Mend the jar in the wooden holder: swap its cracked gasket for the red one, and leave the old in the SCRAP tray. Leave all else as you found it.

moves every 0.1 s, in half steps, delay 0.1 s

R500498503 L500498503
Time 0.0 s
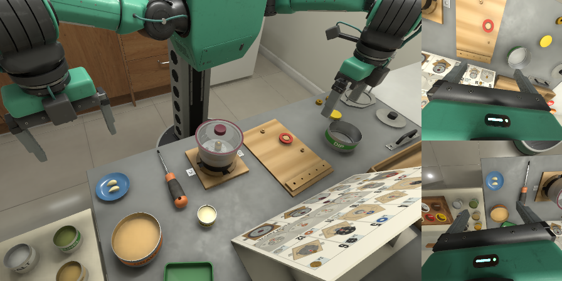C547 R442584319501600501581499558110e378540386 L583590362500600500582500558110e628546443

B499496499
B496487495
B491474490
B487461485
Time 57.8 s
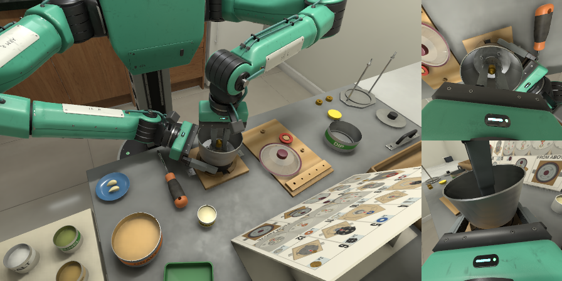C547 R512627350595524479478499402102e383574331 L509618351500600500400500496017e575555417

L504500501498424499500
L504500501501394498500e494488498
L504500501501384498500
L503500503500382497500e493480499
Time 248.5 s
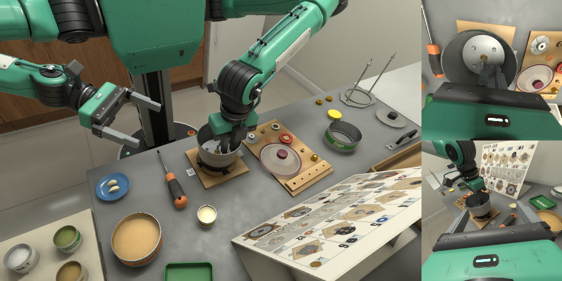C547 R469592342594526478477500403110e328554360 L515622349500600500596500528015e573543419

L500498503500614500500e507522498
L500498503500614500500
L500498503500616500500e507518501
L502500504500614500500
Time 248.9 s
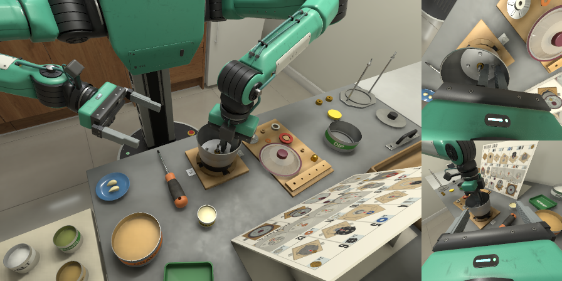C547 R469592342594526478477500403110e328554360 L515622349500600500590500457015e575547419

L500498503499614502500e506518500
L500500503500614500500
L502498501500614500500e503518497
L502498501500614500500
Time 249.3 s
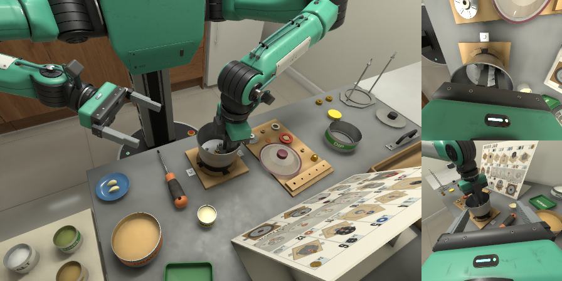C547 R469592342594526478477500403110e328554360 L515623349500600501518501402015e576551419

L502498504499614502500e503518497
L502502504499608502500
L503510503498568499500
L504520501498526499500
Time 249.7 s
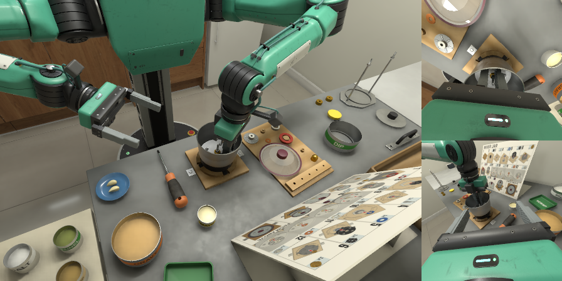C547 R469592342594526478477500403110e328554360 L516623349500600500444500417015e577555419

L503516500
L502506501
hold
L500500503500500500485
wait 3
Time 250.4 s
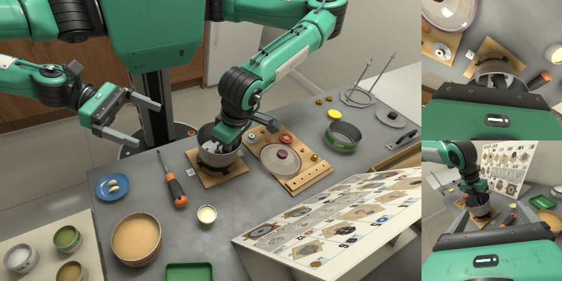C547 R469592342594526478477500403110e328554360 L516626349500600500440500420015e578557418

hold
hold
hold
hold
L500500503500474500500e495496496
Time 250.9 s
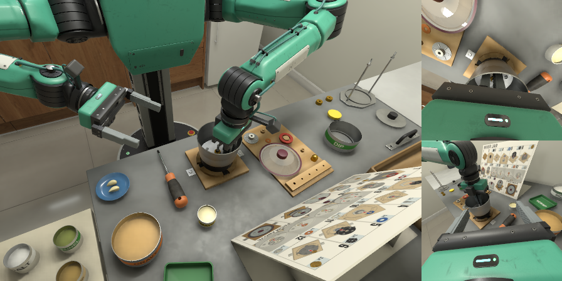C547 R469592342594526478477500403110e328554360 L516626349500600500440500420008e578557418

L500500503500430500500
L500500503500398500500e496488499
L500500503500388500500
L500500503500384500500e496488499
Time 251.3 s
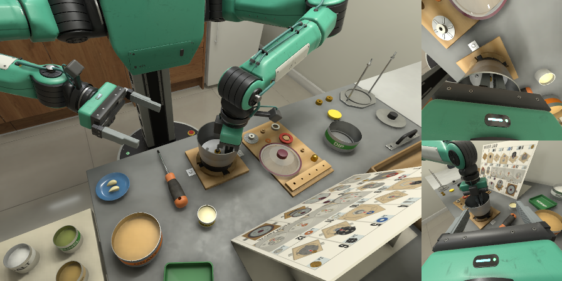C547 R469592342594526478477500403110e328554360 L516626349500600500489500401008e577555418

L502500504500384500500e494486498
L502500504500386500500
L502500504500386500500e494482500
L500500503499384502500
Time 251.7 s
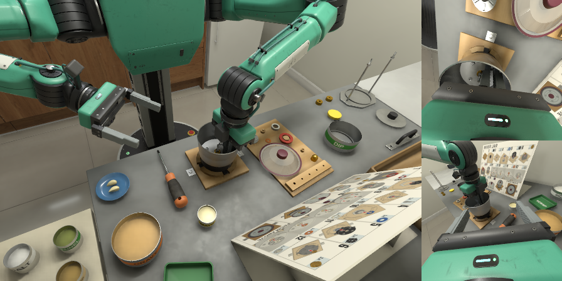C547 R469592342594526478477500403110e328554360 L516626349501600500566500425008e576552418

L502500504499384502500
L500500503499384502500e494484500
L502500504500386503500
L499500504500384503500e491482498
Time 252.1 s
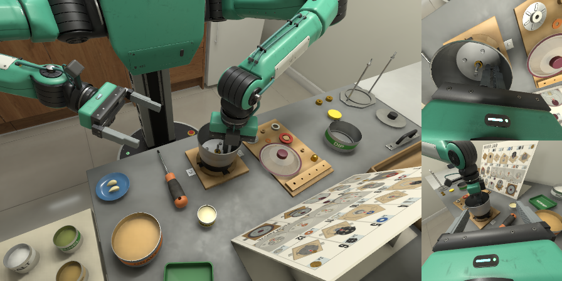C547 R469592342594526478477500403110e328554360 L516626349501600500600499499008e575548418

L499500504500384503500
L499500504499384502500
L497500503497384503500e490480499
L497500503497384503500
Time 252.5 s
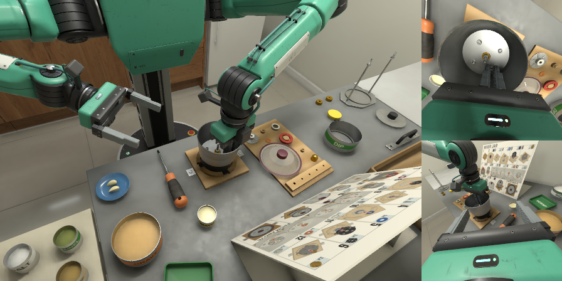C547 R469592342594526478477500403110e328554360 L516626349501600500575499566008e573543418

L500500503499386502500
L500500503500410500500e488482498
L500500503500454500500
hold
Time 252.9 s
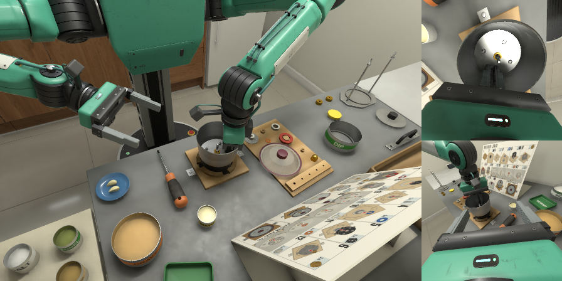C547 R469592342594526478477500403110e328554360 L516626349500600500503500600008e571539418

hold
L500500503499500502510
L500500503499500502507
L499500502500502500500
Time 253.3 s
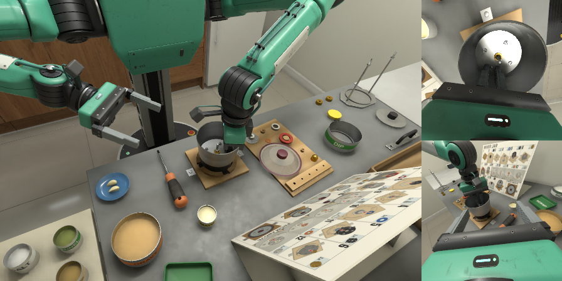C547 R469592342594526478477500403110e328554360 L516626349500600500501500600017e570538418

hold
L499496502
L497486503
L497476503500508500500
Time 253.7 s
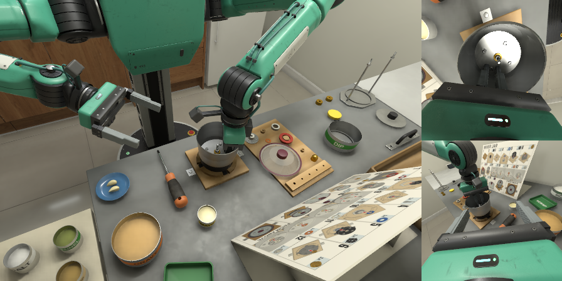C547 R469592342594526478477500403110e328554360 L516625349500600500502500600015e570538418

L499480504500546500500
L500492503500588500500e512518502
L500498503500610500500e511524499
L502498501500614500500
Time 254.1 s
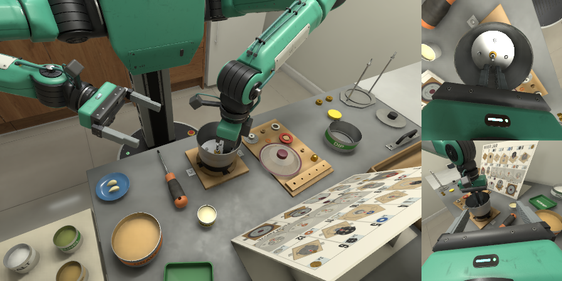C547 R469592342594526478477500403110e328554360 L515623349500600500543500590015e571539419

L500498503500614500500e511526499
L502500504500614500500
L500498503500614500500e508522499
L502500501500616500500
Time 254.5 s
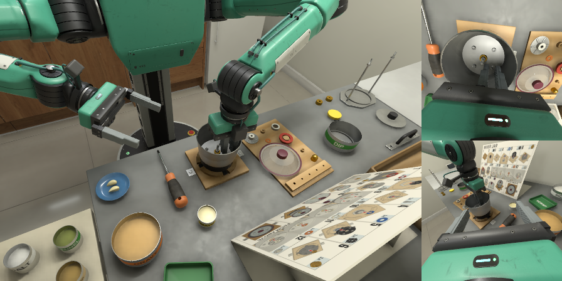C547 R469592342594526478477500403110e328554360 L515623349500600500596500529015e574544419

L502498501500616500500e507522498
L500500503500614500500
L500498503500614500500e506518500
L502498504500614500500
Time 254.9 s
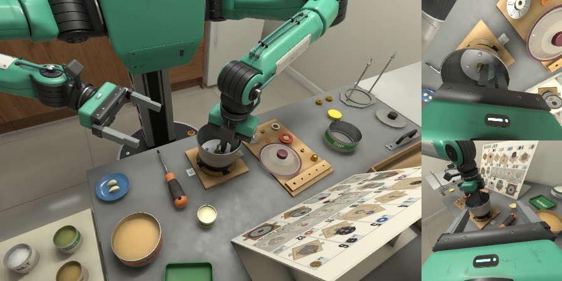C547 R469592342594526478477500403110e328554360 L515623349500600500585500448015e576549419

L500498503500614500500e504518498
L500500503500614500500
L500498503500616500500e501518496
L500498503500614500500
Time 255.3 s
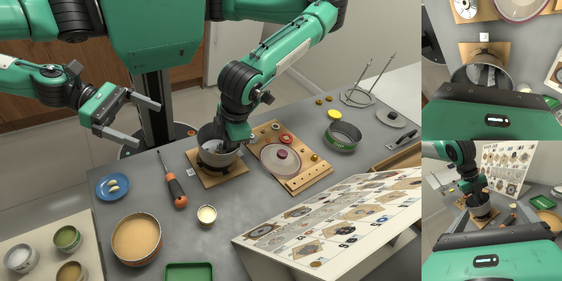C547 R469592342594526478477500403110e328554360 L515623349500600500518500402015e577552419

L500498503499614502500e501512498
L502502501499606502500
L504512501500568500500
L506520502500526500500
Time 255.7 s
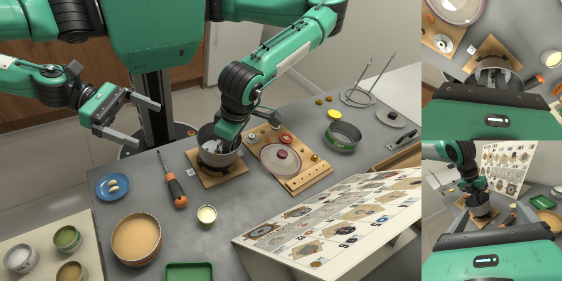C547 R469592342594526478477500403110e328555360 L515623349500600500444500417015e578555419

L503514503
hold
L500500503
L500500503498500499485
hold
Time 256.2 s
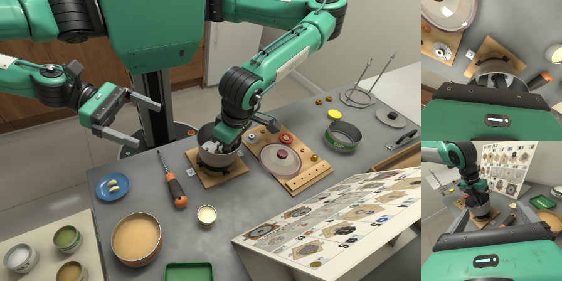C547 R469592342594526478477500403110e328554360 L516626349500600500440500420015e578558418

hold
hold
L503500503500492500500
L502500501500452500500e495496496
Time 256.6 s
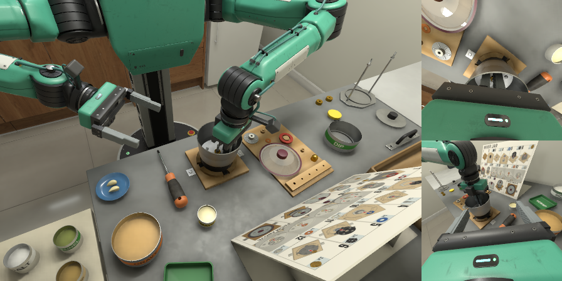C547 R469592342594526478477500403110e328554360 L516626349500600500440500420008e578557418

L502500501500410500500
L503500503500390500500e496488499
L502500504500388500500
L502500504500384500500e494486498
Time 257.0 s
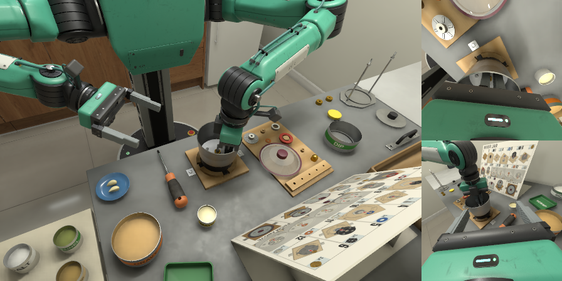C547 R469592342594526478477500403110e328554360 L516626349500600500489500401008e577556418

L502500504500384500500
L502500504500386500500e494486498
L502500504502386501500
L502500504502384501500e493486496
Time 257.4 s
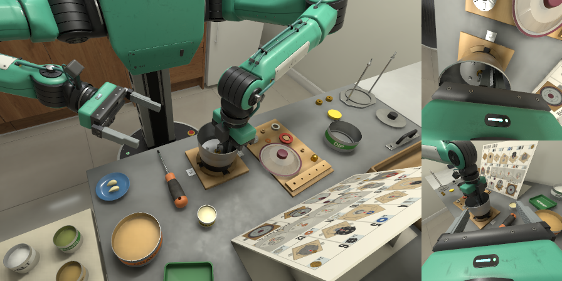C547 R469592342594526478477500403110e328554360 L516626349500600500558500419008e577553418

L502500504500384500500
L502500504499384502500e494482500
L500500506499386502500
L499500504500384503500
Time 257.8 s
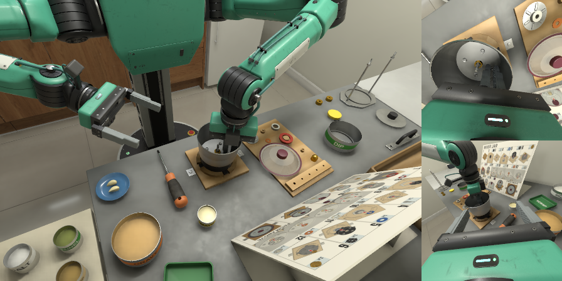C547 R469592342594526478477500403110e328554360 L516626349501600500600499499008e575549418

L499500504500382503500e491484498
L499500504500382503500
L497500503497384503500e492480501
L497500503497386503500
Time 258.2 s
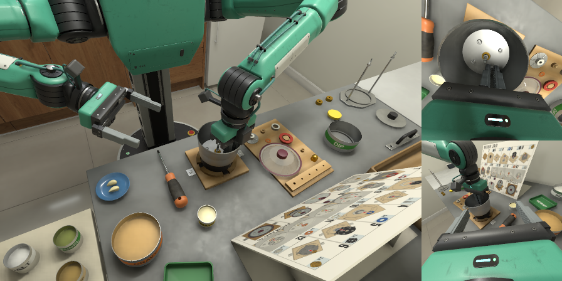C547 R469592342594526478477500403110e328554360 L516626349501600501567499574008e573544418

L499500504499394502500
L499500504500432500500e490486497
L497500503500474500500
R500498503
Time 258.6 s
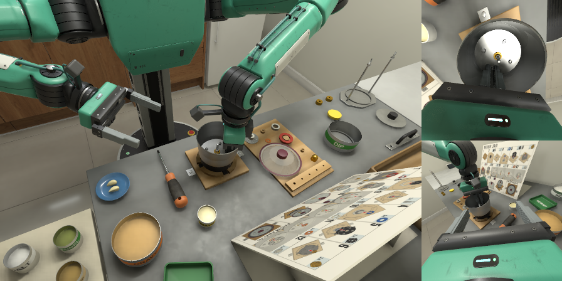C547 R469592342594526478477500403110e328554360 L516626349500600500506500600008e572540419

hold
L499500502500502500510
L499500502500502500507
hold
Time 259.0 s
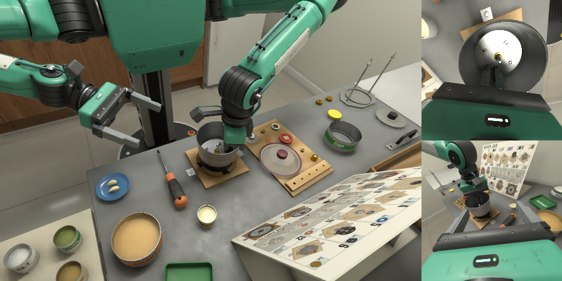C547 R469592342594526478477500403110e328555360 L516626349500600500501500600014e571540418

L500498503
L500496503
L499486504
L496476505500508500500
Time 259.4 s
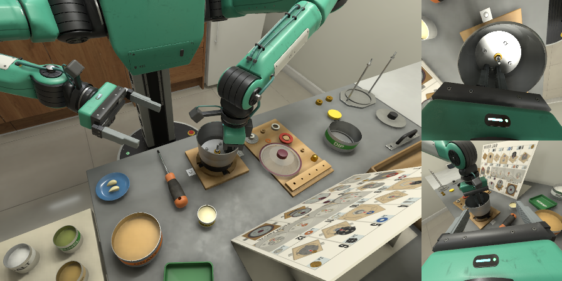C547 R469592342594526478477500403110e328555360 L516626349500600500502500600015e571540418

L497480503500546500500
L500492503500588500500e510518501
L502500501499608502500e511526499
L502500501500614500500
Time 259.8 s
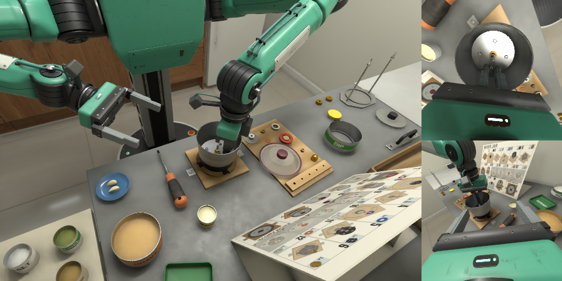C547 R469592342594526478477500403110e328554360 L515622349500600500543500590015e572541419

L500498503500616500500e508526496
L500498503500614500500
L502500504500614500500e507522498
L500500503500614500500
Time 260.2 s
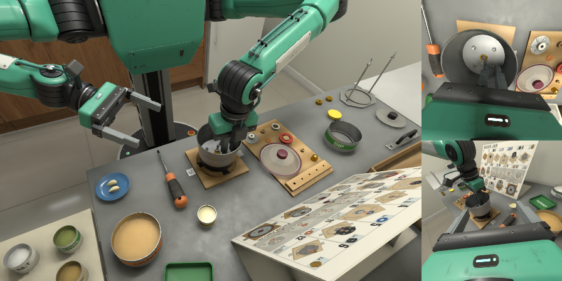C547 R469592342594526478477500403110e328554360 L515622349500600500592500538015e575546419

L500498503500614500500e504518498
L500498503500614500500
L503498503500614500500
L502500504500614500500e506518500
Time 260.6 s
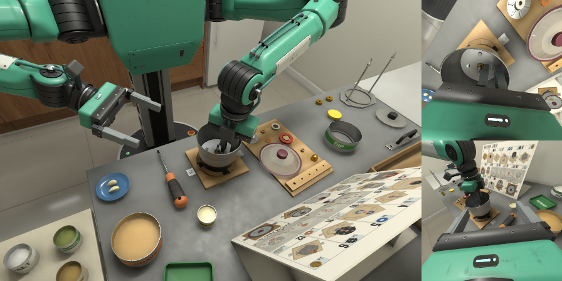C547 R469592342594526478477500403110e328555360 L515623349500600500585500448015e576550419

L500498503500616500500
L499498502500616500500
L500500503500614500500e501518496
L500498503499614502500
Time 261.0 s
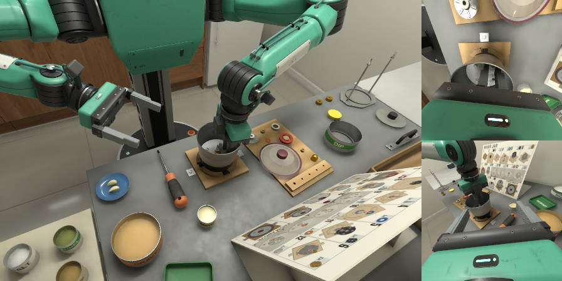C547 R469592342594526478477500403110e328554360 L515623349500600501518501402015e577554418

L500498503499614502500e501512498
L503502503500606500500
L504510501498568499500
L504518501
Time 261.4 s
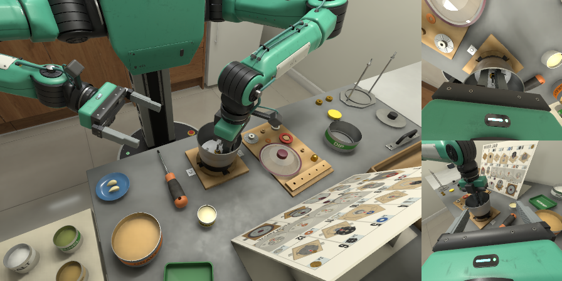C547 R469592342594526478477500403110e328555360 L516623349500600501444501417015e578557418

L503516503
L502506501500500500500
hold
hold
L500498503500500500485
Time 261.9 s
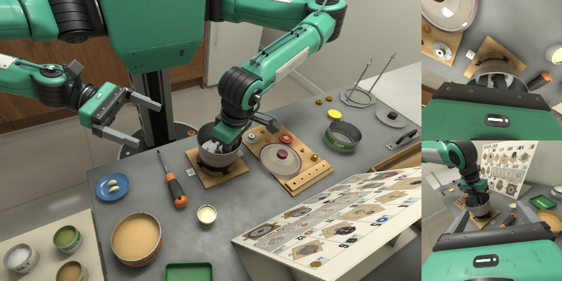C547 R469592342594526478477500403110e328554360 L516626349500600500440501420015e578559418

hold
hold
hold
L500500503499492502500
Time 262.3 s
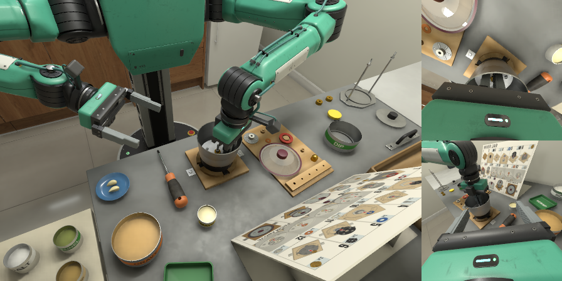C547 R469592342594526478477500403110e328555360 L516626349500600501440501420008e578559418

L500500503499452502500e497496497
L500500503500410500500
L500500503500390500500e496486499
L500500503500386500500
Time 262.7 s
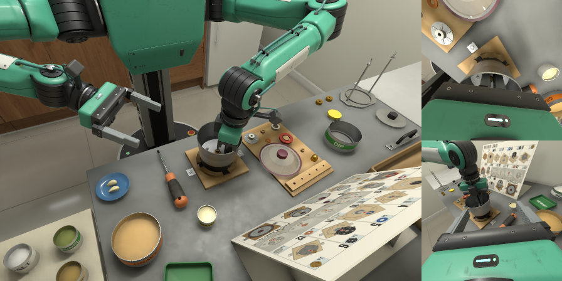C547 R469592342594526478477500403110e328554360 L516626349500600500479500402008e578558418

L502500504500386500500
L502500504500386500500e496488499
L502500504500386500500
L500500503500384500500e494486498
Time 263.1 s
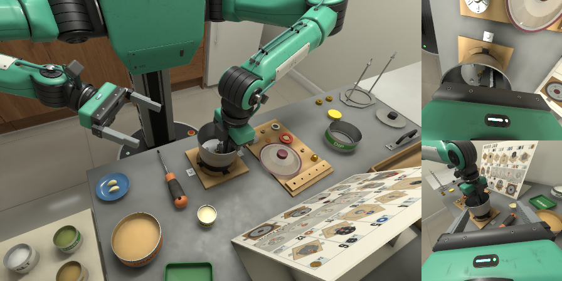C547 R469592342594526478477500403110e328555360 L516626349500600500558500419008e577555418

L502500504502386501500
L502500504500386503500e496488499
L502498504499386502500
L499500504500384500500e493482499
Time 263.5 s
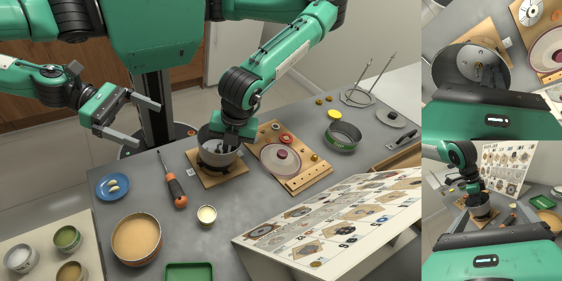C547 R469592342594526478477500403110e328554360 L516626349500600500598500478008e576551418

L499500504499382502500
L499500504499384504500
L499500504499384504500e494484500
L497500503497384503500
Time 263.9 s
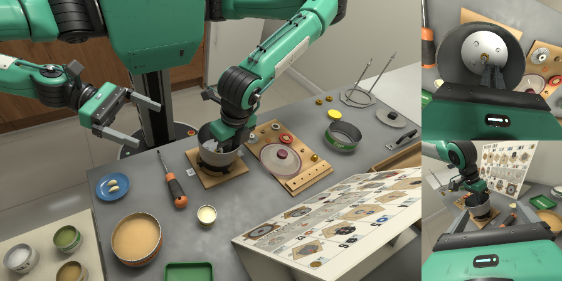C547 R469592342594526478477500403110e328555360 L516625349501600500582499558008e575548418

L500500503499384502500
L500498503500394500500e490484497
L500498503500432500500
hold
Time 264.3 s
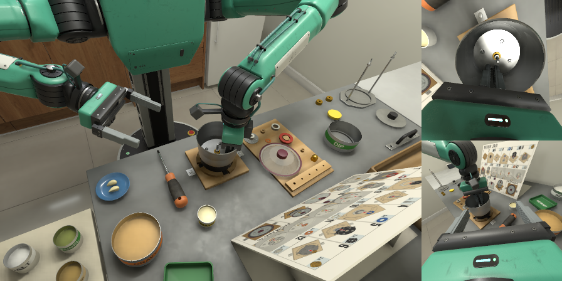C547 R469592342594526478477500403110e328555360 L516626349500600500513500599008e573543418

hold
hold
L500498503500500500510
L500498503500500500507
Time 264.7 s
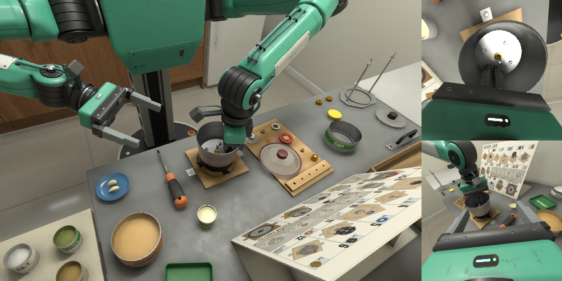C547 R469592342594526478477500403110e328555360 L516626349500600500502500600009e573542418

hold
hold
L500492503
L497482503
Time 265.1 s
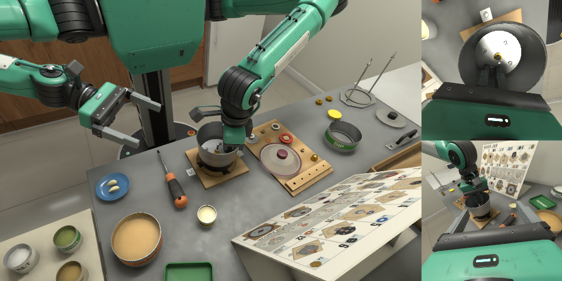C547 R469592342594526478477500403110e328554360 L516626349501600500502500600015e573542418

L496478505499524502500
L497486503499570502500e506508502
L500496503500602500500e505520497
L502500501500614500500
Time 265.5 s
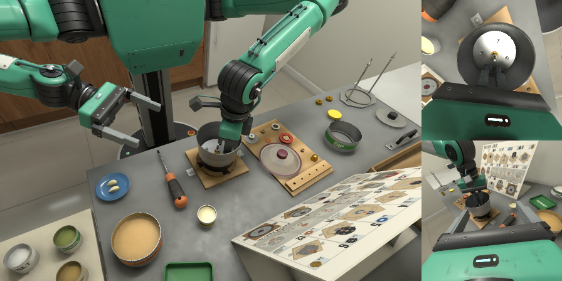C547 R469592342594526478477500403110e328555360 L515622349500600500534500594015e573542419

L500500503500614500500e507528495
L502500504500614500500
L500498503498616499500e504516498
L500498503500614500500
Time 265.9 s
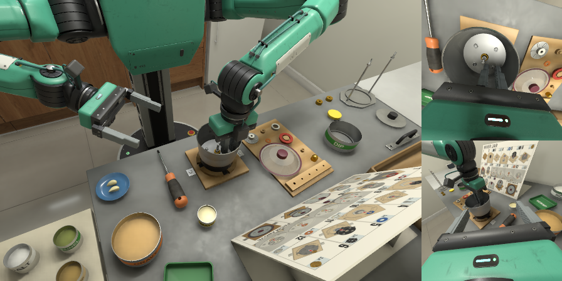C547 R469592342594526478477500403110e328554360 L515623349500600500588500548015e575547419

L502496501500614500500
L503500503500614500500e504520498
L502500504500614500500
L500498503500616500500e503518497
